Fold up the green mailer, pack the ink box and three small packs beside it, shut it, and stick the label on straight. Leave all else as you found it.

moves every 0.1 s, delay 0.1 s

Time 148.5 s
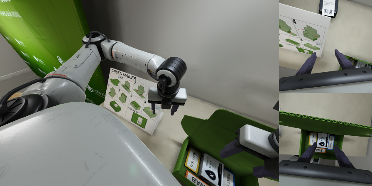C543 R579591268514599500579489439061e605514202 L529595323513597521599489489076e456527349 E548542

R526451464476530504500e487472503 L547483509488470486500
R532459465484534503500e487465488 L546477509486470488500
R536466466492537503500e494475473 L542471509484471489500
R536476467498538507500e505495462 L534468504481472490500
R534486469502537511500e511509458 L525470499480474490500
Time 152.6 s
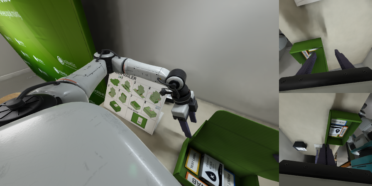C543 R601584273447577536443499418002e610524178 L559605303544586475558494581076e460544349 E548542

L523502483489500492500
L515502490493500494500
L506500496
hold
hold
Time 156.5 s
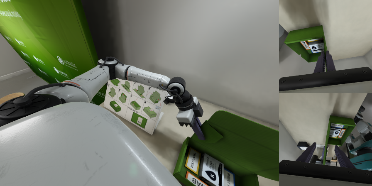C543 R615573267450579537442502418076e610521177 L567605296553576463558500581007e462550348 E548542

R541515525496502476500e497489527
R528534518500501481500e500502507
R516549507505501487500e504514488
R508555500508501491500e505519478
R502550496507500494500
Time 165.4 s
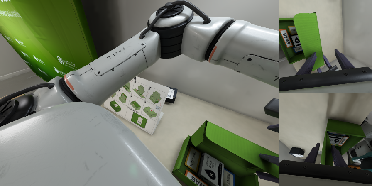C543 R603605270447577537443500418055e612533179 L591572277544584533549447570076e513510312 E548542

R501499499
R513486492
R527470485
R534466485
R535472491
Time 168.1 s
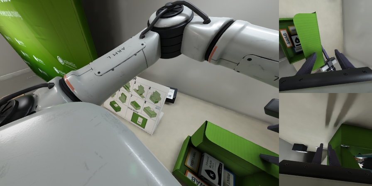C543 R604622283432559543446500416020e607560197 L591572277544584533549447570076e513510312 E548542

R482520497 L496511495500503500500
R485513493 L490518488499502500500
R489506490 L485522481498501501500
R495503493 L482526477497501503500
R499501498 L482529477495500505500
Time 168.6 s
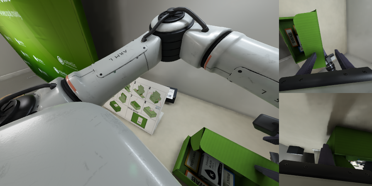C543 R597628280432559544446500416000e607562191 L586579270544585529551449570076e514512312 E548542

L483532479494500506500
L485534481493500506500
L487535485493500506500
L490536488492500506500
L492536491492500506500
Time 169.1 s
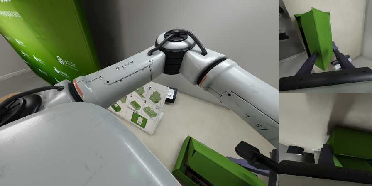C543 R597628280432559544446500416000e607562190 L577596258534593516556467576077e518523312 E548542

L494534494493500505500
L496531497495500504500
L498529498496500504500
L499526499
L499522500501500499500
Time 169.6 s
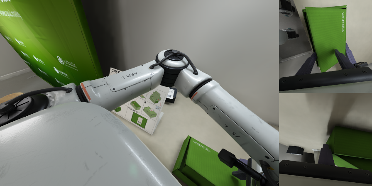C543 R597628280432559543446500416000e607562190 L575611255526596506558479579077e519532314 E548542

L500513501
hold
hold
hold
L500499494499499504500
L499497485498499509500
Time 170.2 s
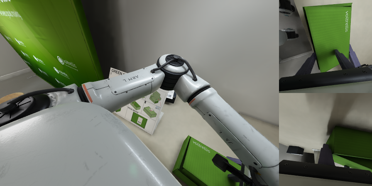C543 R597628280432559543446500416000e607562190 L574615254527596507558478579077e519535313 E548542

L497500483497500509500
L496505487495500507500
L496510492494500505500
L497512495494500504500
L497513497495500504500
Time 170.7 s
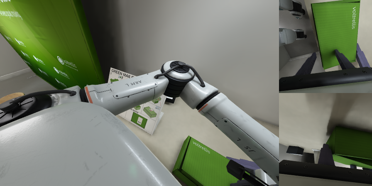C543 R597628280432559543446500416000e607562190 L573617247513599499559493580076e521539309 E548542

L498511498496500503500
L500507499497500502500
hold
L500503500
hold
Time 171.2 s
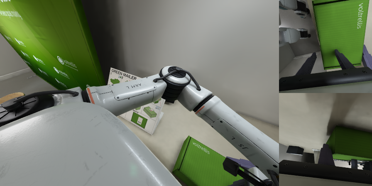C543 R597628280432559543446500416000e607562190 L572620246509599494559499581076e521542309 E548542

R503498500 L500499500
R518483499 L500480500
R531470499e503484511 L500462500
R522477499e502488509 L500470500
R507492499e502495506 L500489500
hold
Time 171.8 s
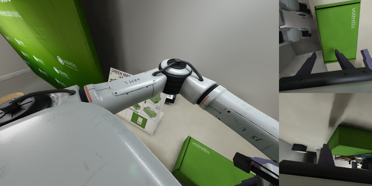C543 R606620280432559544446500416000e608558193 L572609246509599494559500580076e521536310 E548542

hold
hold
hold
R499501500
hold
hold
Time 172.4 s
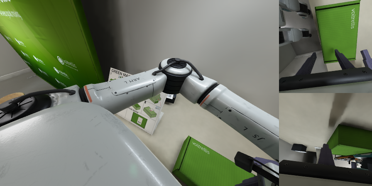C543 R606620279432559543446500416000e608558193 L572609246509599494559500580076e521536310 E548542

hold
R500500500 B500500504
B500500515
B500500531
R499500501500499500500 L500500502 B500500546
R499500502 B500500557
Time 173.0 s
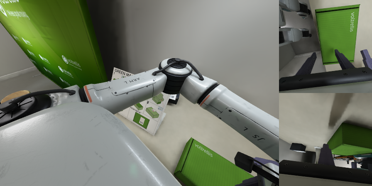C543 R606620280432559544446500416000e608558193 L572609246509599494559500580076e521536310 E548542

R499500502 B500500565
B500500569
L499500500 B500500568
B500500563
B500500555
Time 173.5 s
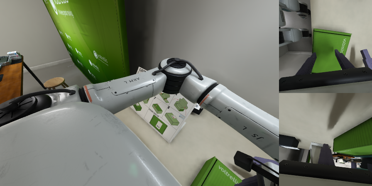C543 R606620280431559543447500415000e609558197 L572609247509599494559500580076e518536311 E548542

B500500543
B500500528
R501500499 L501500499 B500500512
R501500498
hold
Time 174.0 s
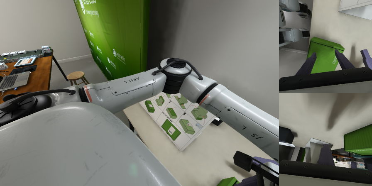C543 R606620280431559543447500415000e608558194 L572609247509599494559500580076e521536310 E548542

hold
L500500500
hold
hold
R502496515510498489534
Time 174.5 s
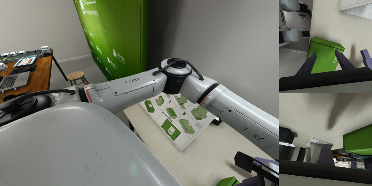C543 R606620279432559543447500415000e608558194 L572609246509599494559500580076e521536310 E548542

R504492531520497478500
R505490537524496475500
R505490537525496475500
R505489537525496474500e500502489
R505487536525496474500e499505492
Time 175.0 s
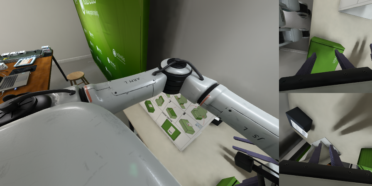C543 R608616296452562563463550422034e609557188 L572609246509599494559500580076e521536310 E548542

R504487536524496475500e497510497
R503488536524496475500e495515500
R503486537525496475500e493520504
R504487533523497476500
R502492520514499485500
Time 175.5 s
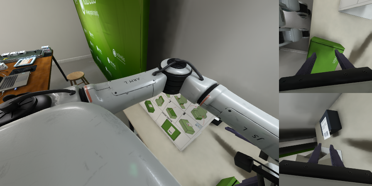C543 R610608318474542587507590458034e606566188 L572609246509599494559500580076e521536310 E548542

hold
R500500501
hold
R500502501501500501500
R499512503506499502500
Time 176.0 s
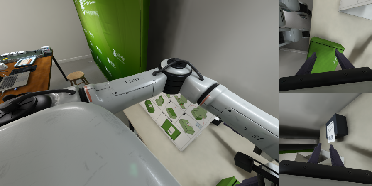C543 R610607320476540589511592462034e605568189 L572609246509599494559500580076e521536310 E548542

R498524506511499503500
R499531506514500504500
R499529507514500504500
R497521511509501502500
R496511517505501501500
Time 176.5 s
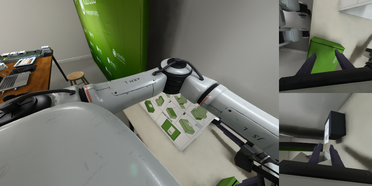C543 R609620324473518595505598483034e591588197 L572609246509599494559500580076e521536310 E548542

R496503521
R495501522
R495500523
R495500521
R497499513
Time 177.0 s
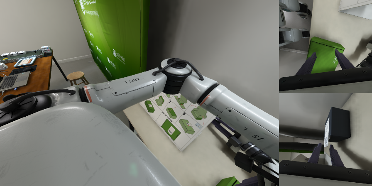C543 R606621336473516595504599485034e587587211 L572609246509599494559500580076e521536310 E548542

hold
R501501500
hold
hold
hold
hold
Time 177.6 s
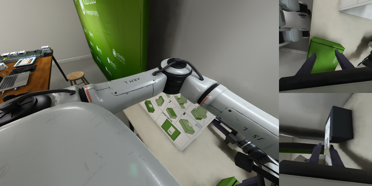C543 R606621337474516595504599484034e587587212 L572609246509599494559500580076e521536310 E548542

R501499500
R502499500
hold
R500500500
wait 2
R500500500500500500466 L500500500500500500460
L500500500500500500460
L500500500500500500460
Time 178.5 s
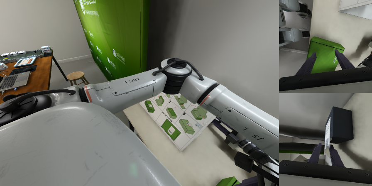C543 R607621337474516595504599484034e587586212 L572609246509599494559500580076e521536310 E548542

hold
L500500500500500500460
L500500500500500500462
hold
hold
